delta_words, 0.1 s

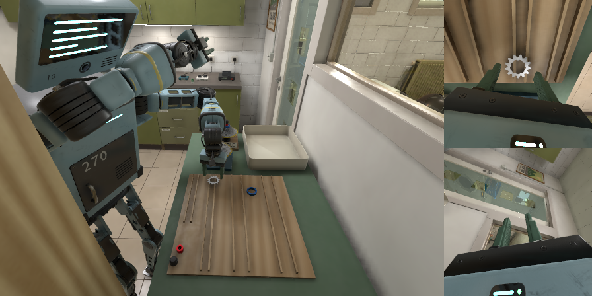R -50 109 843, 44 -2 90, -49 -84 22, 29. L -32 633 732, 0 100 1, -97 0 24, 68. Base. Camera 688, 1 55 83, 100 -1 0

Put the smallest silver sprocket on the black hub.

R right 0 L down 4 B500500500
